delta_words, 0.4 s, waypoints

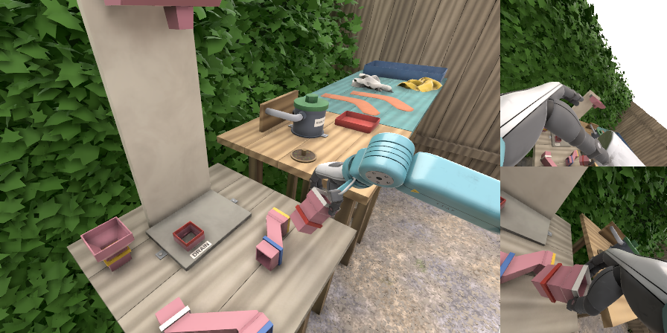R 179 387 450, 4 99 11, -30 -10 95, 50, tips 15 13 124, 22 78 125, 5 79 125. L -221 -107 -212, 71 0 71, 71 3 -71, 96, tips 15 12 123, 21 -106 124, 4 -106 125. Base. Head -37 33. Camera 536, 0 54 84, 100 0 0

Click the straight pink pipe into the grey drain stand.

R left 19 up 16 near 18 tipnear 9 cw 17 tipleft 17 close 15t507558474i498459485m500476492 L right 0 B500500500 E502500
